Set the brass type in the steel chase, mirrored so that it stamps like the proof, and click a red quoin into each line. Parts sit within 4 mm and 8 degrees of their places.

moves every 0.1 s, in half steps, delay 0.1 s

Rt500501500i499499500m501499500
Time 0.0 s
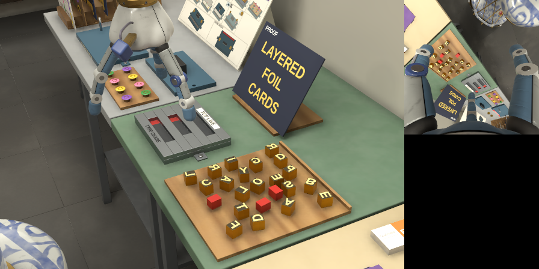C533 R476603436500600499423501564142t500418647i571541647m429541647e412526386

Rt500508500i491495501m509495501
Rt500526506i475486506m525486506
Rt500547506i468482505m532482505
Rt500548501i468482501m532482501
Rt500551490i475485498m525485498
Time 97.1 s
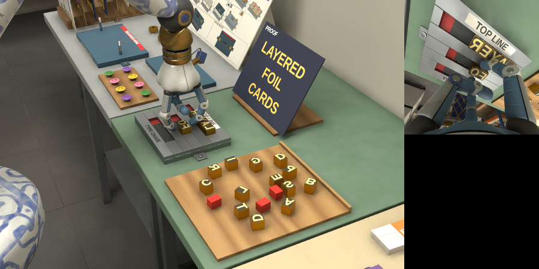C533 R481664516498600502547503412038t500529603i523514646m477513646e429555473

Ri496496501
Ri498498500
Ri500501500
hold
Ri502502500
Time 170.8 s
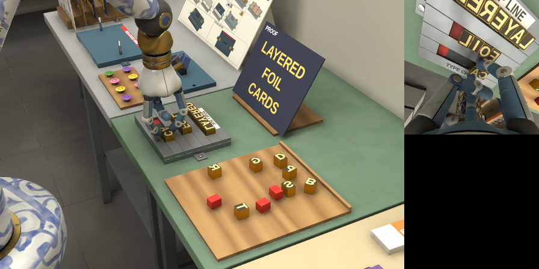C533 R472664510500600500544500410028t500529603i517509648m484508647e429549464

hold
hold
Ri504502500m494504500
Ri507504500m494503499
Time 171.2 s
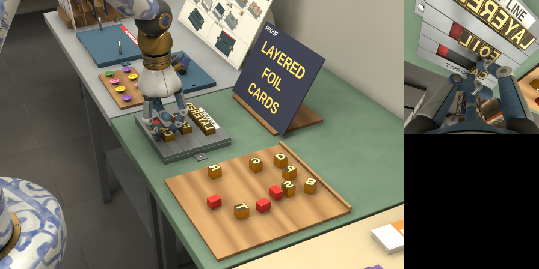C533 R472664510500600500544500410028t500528603i517509648m484508647e429549464

Rm494503499
Rm495503500
Ri500501500m499502501
Ri498500499m501501500
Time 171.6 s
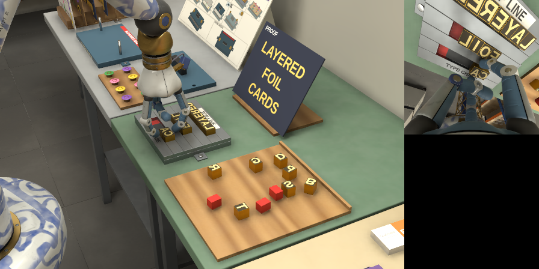C533 R471664510500600500544500410037t500529603i523512648m478511646e429549464

Ri497500499
Ri498500500
hold
Ri501500500
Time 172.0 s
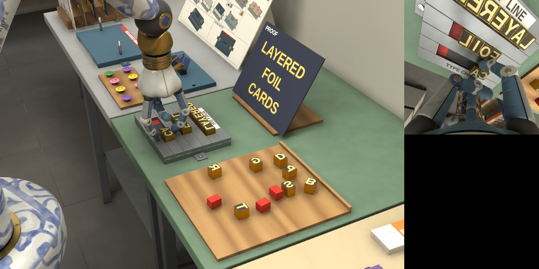C533 R472664510500600500544500410036t500529603i521512647m478513647e429549464

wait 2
R500488500
R501476497
R504470494
R508470488500498500500
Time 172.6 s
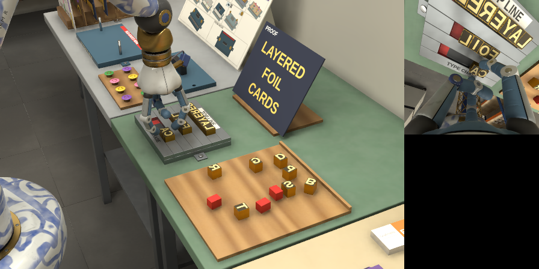C533 R472662510500600500544500410036t500528603i522512647m478513647e428548463

R519478477
R528484463500498500500
R544492443500496500500
R558496425500494500500
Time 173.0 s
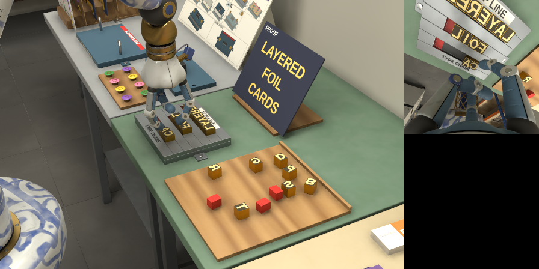C533 R476656504500600500545500411036t500529603i522512647m478513647e430544457

R565500415500494500500
R563504416500494500500
R561508421500494500500
R554512431498494501500
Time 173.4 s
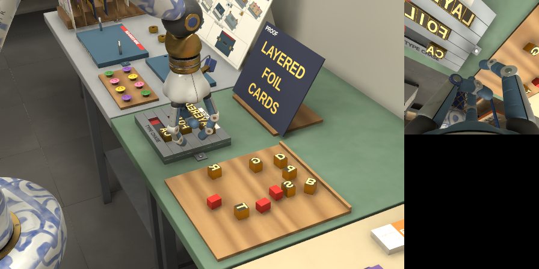C533 R488657488500600501549501413036t500528603i522512647m478513647e435543452

R538514450
R522514469499498498500
R511508485
hold
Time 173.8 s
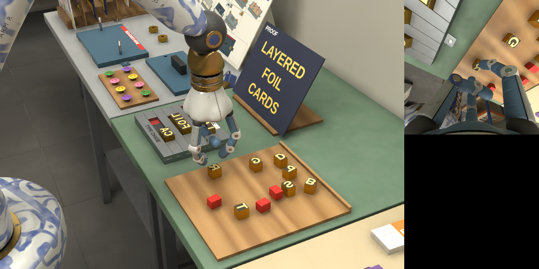C533 R497659476500600500551500414036t500529603i522512647m478513647e440544448

hold
hold
R500508500
R501516502500498500500
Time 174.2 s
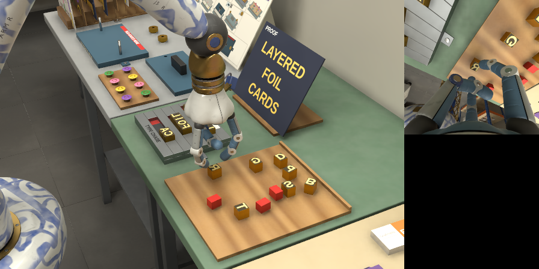C533 R497660476500600500552500414036t500529603i522512647m478513647e440545448

R501520502
R500520500
R499516498
R500510500
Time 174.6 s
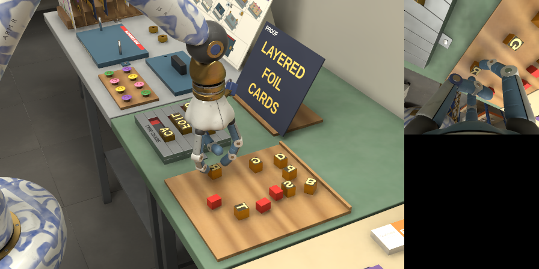C533 R497664476500600500552500415036t500529603i522512647m478513647e442546450

hold
hold
hold
Ri493496500m507496500
hold
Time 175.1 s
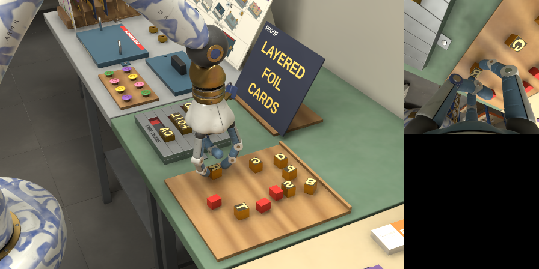C533 R497665476500600500552500415036t500529603i522512647m478513647e443547450

hold
Ri496498499m504497500
Ri494498498m506497499
Ri491498497m509497498
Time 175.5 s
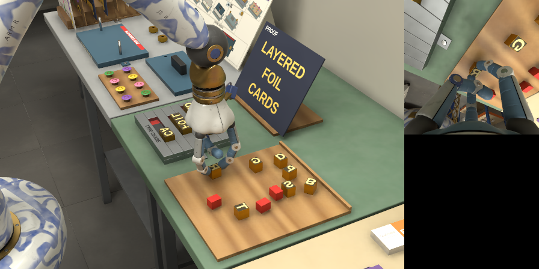C533 R497665476500600500552500415029t500528603i518509648m483509648e443547450

Ri489498496m510497496
Ri488498495m511498495
Ri487498494m511499495
hold
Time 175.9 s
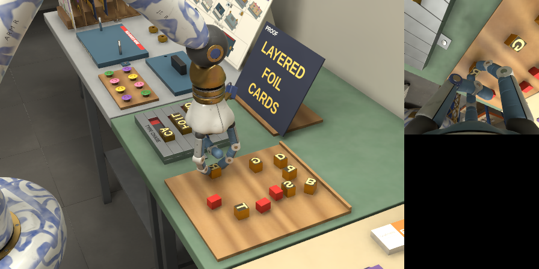C533 R497665476500600500552500415028t500529603i517509647m484508647e443547450

hold
hold
R500484500
R500468500
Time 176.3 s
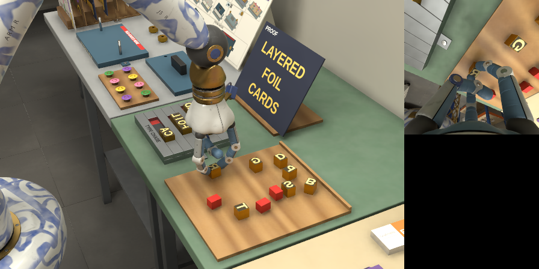C533 R497665476500600500552500415027t500529603i516508647m483508647e443547450

R498460501
R495462504
R485470521500502500500
R470478543500504500500
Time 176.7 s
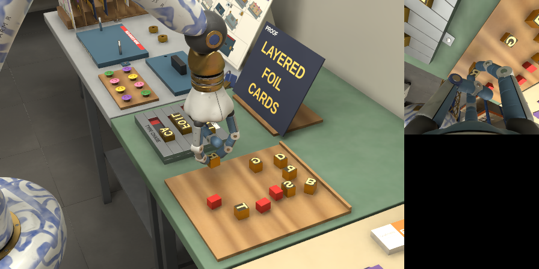C533 R497658476500600500552500415027t500529603i516508646m483508647e439544448

R450488568500504500500
R435494589500506500500
R428498598500508500500
R430502598501508502500
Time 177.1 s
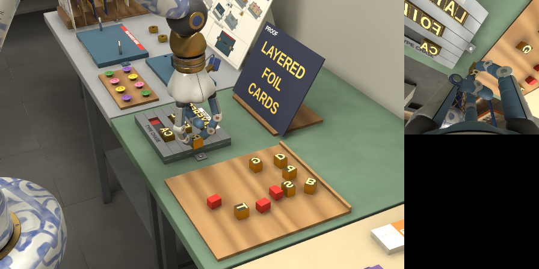C533 R487655490501600500549500413027t500529603i516508646m483508647e433543452

R433508590501506502500
R440510581500506500500
R457510559500504500500
R474510537
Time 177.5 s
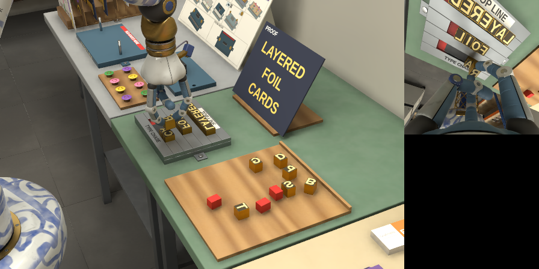C533 R473656510500600500544500410027t500528603i516508646m483508647e427546462

R490506517
hold
hold
hold
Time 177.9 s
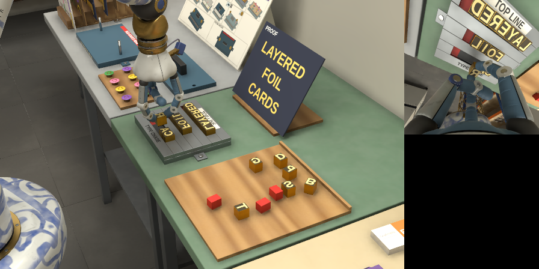C533 R469658515500600500544500410027t500529603i516508646m483508647e425548464

R502502499499502503500
R504506498497504503500
R504514498
R501520497
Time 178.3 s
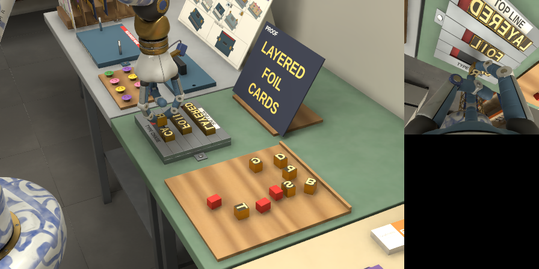C533 R470658515499600499543500410027t500528603i516508646m483508647e426549465

R499520498e512508504
R502516499
R502512499
R500508500
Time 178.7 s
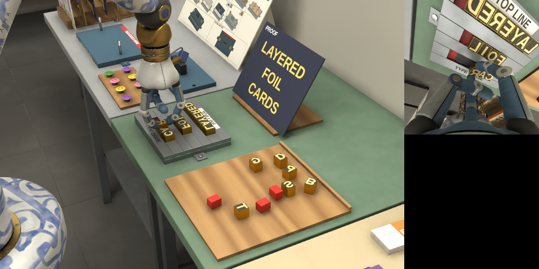C533 R470662515499600499542499409027t500529603i516508646m483508647e428550466

R500504500
hold
R500500500
hold
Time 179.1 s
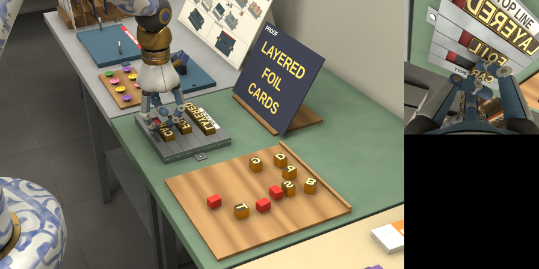C533 R470664515499600499542499409027t500529603i516508646m483508647e429551467

Ri506503500m496502500
Ri506503499m493504500
Ri506503499
Ri505503500
Ri501502501m500501500
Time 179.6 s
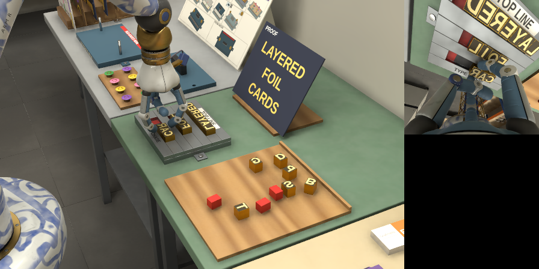C533 R470664515499600499542499409035t500528603i521510646m478511647e429551467

Rm502500499
hold
hold
Rm501500500
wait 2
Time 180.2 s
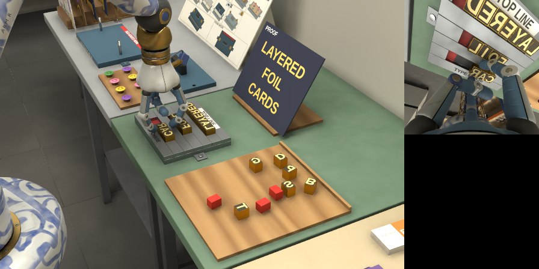C533 R470664515499600499542499409036t500529603i522512646m478512647e429551467

hold
R500488500
R502476499
R505470496500496500500
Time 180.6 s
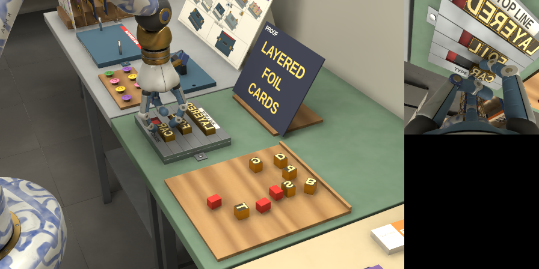C533 R470663515499600499542499409036t500529603i522512646m479512647e428550466

R512470493500488500500
R526476485500478500500
R542484476500466500500
R567492462500448500500
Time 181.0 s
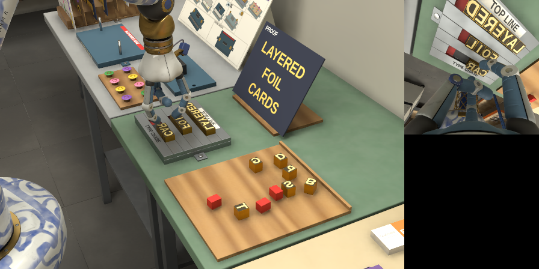C533 R473657513499600499550499414036t500528603i522512646m479512647e429548463

R588496451500430500500
R596498444501422502500
R598498443503422501500
R598500445502422499500
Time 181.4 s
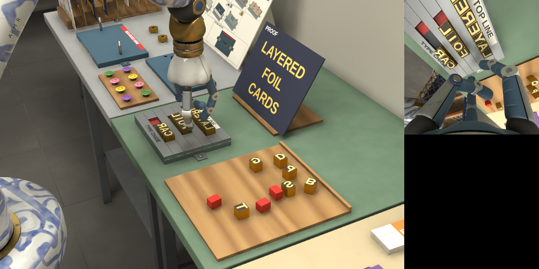C533 R490656503499600498584500446036t500529603i522512646m479512647e440550457

R597500446502420499500
R597502446502420499500
R596504444502422499500
R589510449502426499500
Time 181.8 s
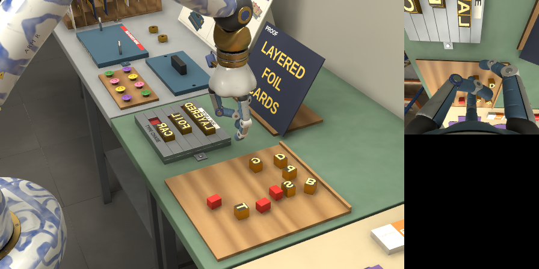C533 R511656491499600499600501503036t500528603i522512646m479512647e453555450

R579514455502434499500
R558516468501452497500
R537514479501470497500
R516508491501486497500
